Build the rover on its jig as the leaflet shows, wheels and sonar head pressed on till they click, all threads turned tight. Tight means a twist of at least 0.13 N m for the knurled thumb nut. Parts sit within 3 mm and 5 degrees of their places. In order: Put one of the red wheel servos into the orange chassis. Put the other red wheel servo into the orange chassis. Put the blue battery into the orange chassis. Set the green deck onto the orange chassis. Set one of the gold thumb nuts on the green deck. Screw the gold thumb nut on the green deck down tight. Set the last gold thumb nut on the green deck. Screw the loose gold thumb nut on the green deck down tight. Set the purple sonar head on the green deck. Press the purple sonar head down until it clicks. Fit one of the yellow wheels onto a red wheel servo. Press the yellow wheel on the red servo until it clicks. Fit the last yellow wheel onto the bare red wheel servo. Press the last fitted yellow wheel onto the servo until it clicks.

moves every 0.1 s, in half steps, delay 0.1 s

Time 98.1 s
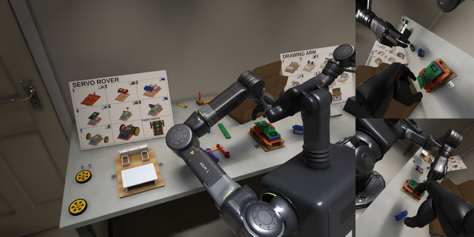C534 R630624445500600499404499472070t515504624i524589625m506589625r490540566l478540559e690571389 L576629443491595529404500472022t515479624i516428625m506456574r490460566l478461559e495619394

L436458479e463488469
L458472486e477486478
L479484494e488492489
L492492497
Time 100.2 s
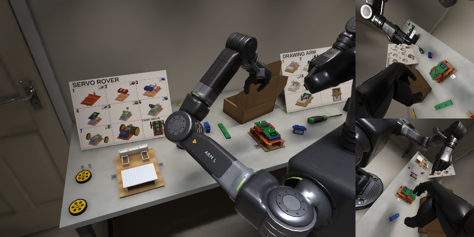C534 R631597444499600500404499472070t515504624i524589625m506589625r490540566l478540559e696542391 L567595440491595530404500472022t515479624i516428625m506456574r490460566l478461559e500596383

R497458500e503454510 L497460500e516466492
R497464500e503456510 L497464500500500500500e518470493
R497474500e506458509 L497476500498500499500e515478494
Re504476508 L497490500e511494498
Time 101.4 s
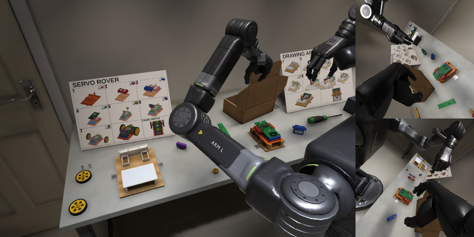C534 R630589445499600499404499472070t515504624i524589625m506589625r490540566l478540559e695531391 L566588440492595529404500472022t515479624i516428625m506456574r490460566l478461559e502590380

B488541500
R488492486501500498500 B486549500
B486548500
B489541499
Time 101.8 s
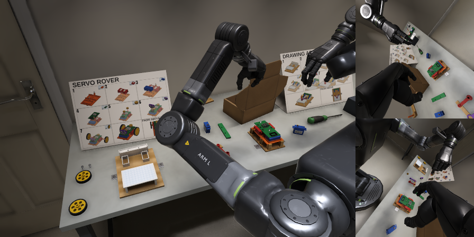C534 R616588430500600500404499472070t515504624i524589625m506589625r490540566l478540559e681531376 L552587425492595529404501472022t515479624i516428625m506456574r490460566l478461559e488591365

B493526499
B497511500
hold
hold
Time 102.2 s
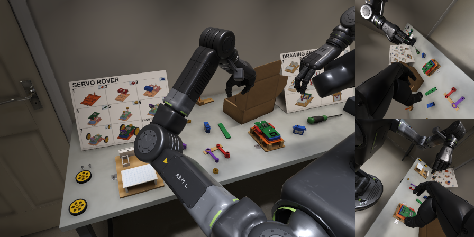C534 R610589423499600499404499472070t515504624i524589625m506589625r490540566l478540559e677532372 L545588418492595529404501472022t515479624i516428625m506456574r490460566l478461559e484590360

hold
hold
hold
hold
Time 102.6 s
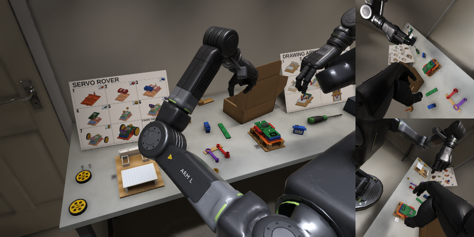C534 R611589424499600499404499473070t515504624i524589625m506589625r490540566l478540559e676531372 L546588419492595529404500472022t515479624i516428625m506456574r490460566l478461559e484590360

hold
hold
hold
hold
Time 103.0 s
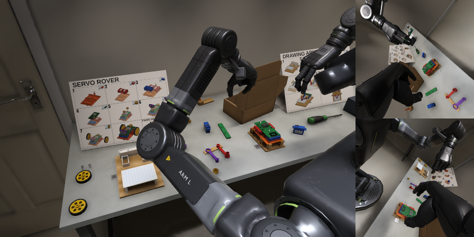C534 R611589424499600499404499472070t515504624i524589625m506589625r490540566l478540559e676531372 L546588419492595529404500472022t515479624i516428625m506456574r490460566l478461559e484590360

hold
R493496500502500504500
R489492504505502514500
R484486511508506523500e522518494
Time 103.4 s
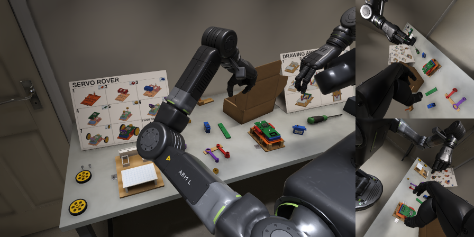C534 R610589424497600500404497473070t515504624i524589625m506589625r490540566l478540559e678533372 L546588419492595529404500472022t515479624i516428625m506456574r490460566l478461559e484590360

R478480516510508533500e526522492
R473474522514510541500e533530493
R471466528517514548500e542540494
R472456537519518554500e546548495
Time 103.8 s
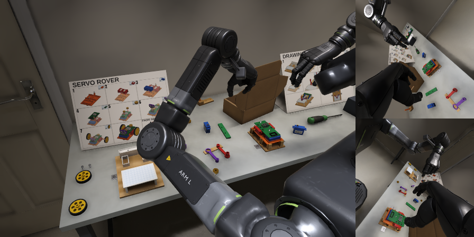C534 R604585428473596509406476477070t515504624i524589625m506589625r490540566l478540559e684538370 L546588419492595529404500472022t515479624i516428625m506456574r490460566l478461559e484590360

R475448544519524557500e548556499
R481444551518528559500e549566502
R488442559517534560500e548574506
R499446564513538560500e544580511
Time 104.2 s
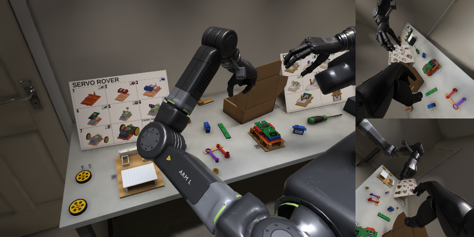C534 R599574439441576527420442488070t515504624i524589625m506589625r490540566l478540559e694551371 L546588419492595529404500472022t515479624i516428625m506456574r490460566l478461559e484591360

R507452568506544555500e540584517
R511468568499544547500e534588525
R509486567490544540500e525590534
R503508562481542531500e514588541
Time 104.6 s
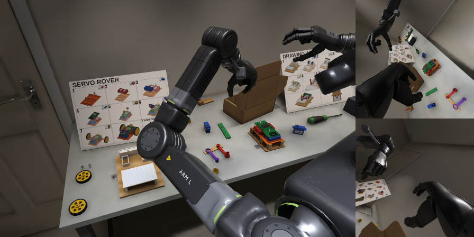C534 R600564454429550549446416506070t515504624i524589625m506589625r490540566l478540559e700568376 L546588419492595529404500472022t515479624i516428625m506456574r490460566l478461559e484590360

R495528554473536519500
R481546538467528507500e496576552
R467558520463520499500e488570556
R452570497460510487500e480562560
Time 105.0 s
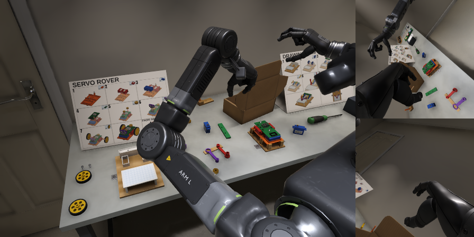C534 R598572465435553554460415535070t515504624i524589625m506589625r490540566l478540559e700583386 L546588419492595529404500472022t515479624i516428625m506456574r490460566l478461559e484590360

R442576477460500477500e473546559
R435574453461488468500
R435572436465480463500
R442564421471472458500e461516555 Le502502501
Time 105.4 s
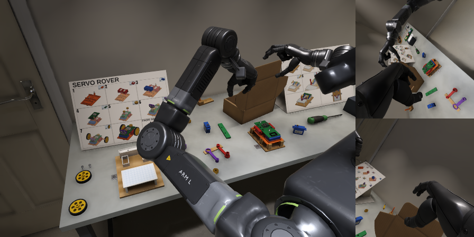C534 R587588458445576535446436555070t515504624i524589625m506589625r490540566l478540559e693591399 L546588419492595529404500472022t515479624i516428625m506456574r490460566l478461559e484590360

R452556411475468456500e463504552
R463546407481464456500e462494547
R476540406485462456500e460490543
R486532412489462459500e464492538
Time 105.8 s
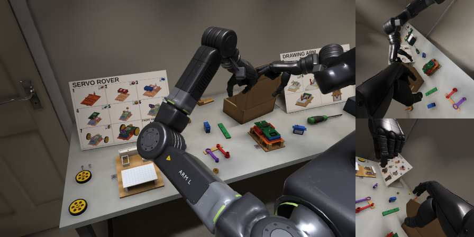C534 R578601440466593511419465547070t515504624i524589625m506589625r490540566l478540559e685591408 L546588419492595529404500472022t515479624i516428625m506456574r490460566l478461559e484591360

R496526422492464461500e469486531
R503518432494468468500e472484524
R507512445496474472500e477486520
R508510456498480479500e482490514
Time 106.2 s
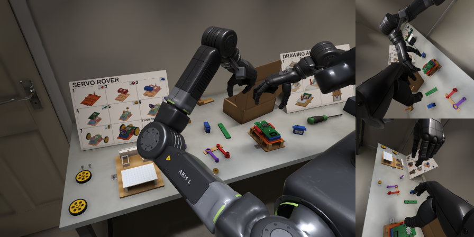C534 R579606424490599501404490526070t515504624i524589625m506589625r490540566l478540559e679589414 L546588419492595529404500472022t515479624i516428625m506456574r490460566l478461559e484591360

R506504469499484484500
R503500482499490492500
hold
hold
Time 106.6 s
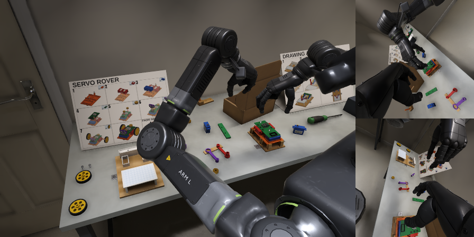C534 R581607419499600500401499517070t515504624i524589625m506589625r490540566l478540559e677588415 L546588419492595529404500472022t515479624i516428625m506456574r490460566l478461559e484590360

R498498499i500499500m500499500
R493492510t500506500i500494500m500494500
R484486525500496503500t500511500i500488500m500488500
R469476547498492506500t500511500i500488500m500488500
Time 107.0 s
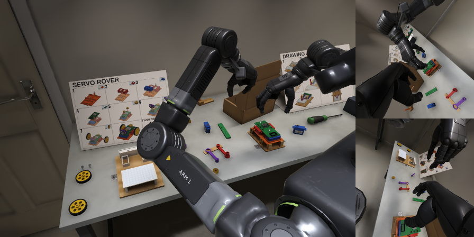C534 R580607421499600499401499517064t515507624i524585625m506586625r490540566l478540559e676587416 L546588419492595529404500472022t515479624i516428625m506456574r490460566l478461559e484590360

R457468567497488508500t500511500i500489500m500489500
R445458586497488508500t500508500i500495500m500495500e437492540
R442456594498488509500t500503500i500497500m500497500e430488540
R443458592498494509500t500499500m500501500e428486536
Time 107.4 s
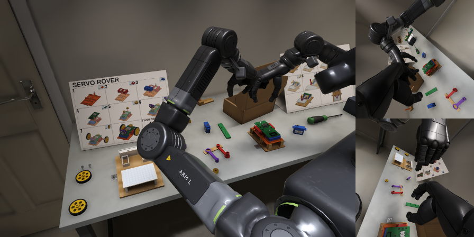C534 R570600436494600496401494509039t515520625i524573625m506574625r490540566l478540559e663586424 L546588419492595529404500472022t515479624i516428625m506456574r490460566l478461559e484591360

R448462586498502506500t500504499i500496499m500497499r500500499e426484532
R453472572500520497500t500502500i500499500m500499500r500499500e435478523
R459478561500538490500t500506499i500498500m500498500r500500499e446472515
R464488551500554487500t500500501i500502501m500500501r499500500e453464509
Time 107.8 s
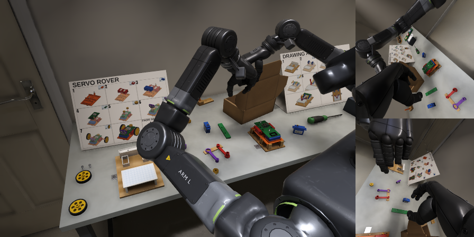C534 R560594453493600495401494515035t515522624i524571625m506572625r490540566l478540559e650582429 L546588419492595529404500472022t515479624i516428625m506456574r490460566l478461559e484590360

R468492549498564483500t500499500
R469498544496568482500r500500501
R466506542498564483500
R455522539500554487500
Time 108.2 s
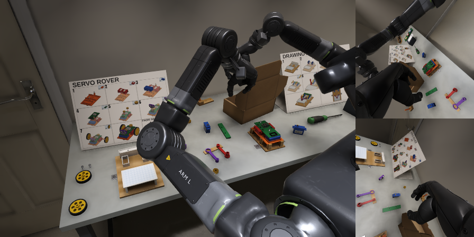C534 R554593463502600493417506555036t515522624i524572626m506572625r490540566l478540559e639575430 L546588419492595529404500472022t515479624i516428625m506456574r490460566l478461559e484590360

R445540533500544493500
R434564528502530497500
R426578522504518501500
R420588520506512502500e436528505
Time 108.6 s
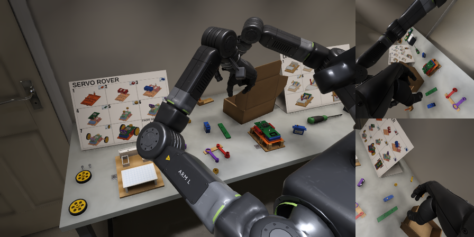C534 R542603470505600492435509575036t515521624i524572626m506572625r490540566l478540559e625577432 L546588419492595529404500472022t515479624i516428625m506456574r490460566l478461559e484590360

R418590518508510503500
R418590518508510503500
R418590518508510503500
R417592520508510503500
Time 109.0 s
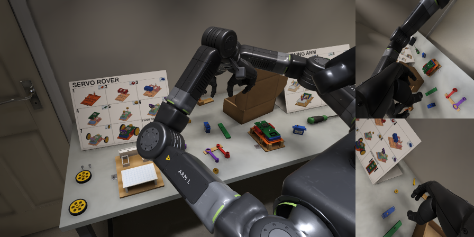C534 R525622475503600495441506580036t515521624i524572626m506572625r490540566l478540559e610584431 L546588419492595529404500472022t515479624i516428625m506456574r490460566l478461559e484590360

R418590518506510505500
R429582514505510504500
R442574511506508502500
R461554508
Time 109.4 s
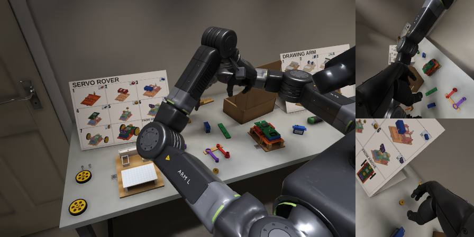C534 R510640479501600498446502584036t515521624i524572626m506572625r490540566l478540559e594593427 L546588419492595529404500472022t515479624i516428625m506456574r490460566l478461559e484590360

R479538504503502502500
R493520502
R498510499
hold
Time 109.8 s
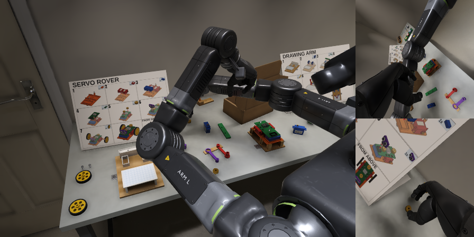C534 R505648480500600500448500585036t515521624i524572626m506572625r490540566l478540559e590597425 L546588419492595529404500472022t515479624i516428625m506456574r490460566l478461559e484590360

hold
hold
R501498498
hold
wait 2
